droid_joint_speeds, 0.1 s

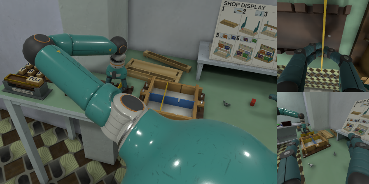R joints 36 46 19 124 108 -64 61, 456 -165 247, 35 93 -7, 94 -35 -1, 126, tips 0 -75 146, 12 74 147, -12 74 147. L joints 95 108 -83 116 -82 76 -51, 398 440 48, -1 6 -100, 15 -99 -6, 0, tips 0 8 145, 12 -8 147, -12 -8 146. Torso joints 421. Base. Camera -292 57 691, 72 29 -63, 40 -91 5

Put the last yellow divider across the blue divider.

[0.00, 0.00, 0.00, 0.00, 0.00, 0.00, 0.00, 0.00, 0.000, 0.000, 0.000, 0.000, 0.000, 0.000, 0.000, 0.000, 0.000, 0.09, 0.05, 0.12, -0.01, 0.10, 0.19, -0.04, 1.00, 0.000, 0.000, 0.000, 0.000, 0.000, 0.000, 0.000, 0.000, 0.000, 0.000, 0.000, 0.000, 0.00]
